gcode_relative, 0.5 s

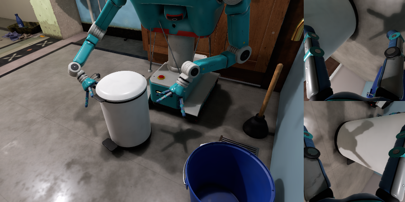R 466 -294 212, 1 75 -66, 74 44 51, 126, tips 0 -105 99, 104 0 100, 0 104 100, -104 0 100. L 395 110 232, 55 -29 -78, -75 24 -61, 126, tips 0 88 113, 98 0 107, 0 -101 104, -100 0 105. Camera 1060 454 871, -65 -43 -62, -51 86 -7

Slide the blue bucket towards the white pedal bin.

T1 G91 G1 X29.9 Y10.6 Z2.0 A8.0 B-0.6 C6.8 S126.1
T2 G91 G1 X40.1 Y64.6 Z26.2 A18.9 B-1.5 C6.7 S126.1
T2 M100 (thumb) 0.0 -17.0 6.8
T2 M100 (ring) 0.0 0.0 0.9
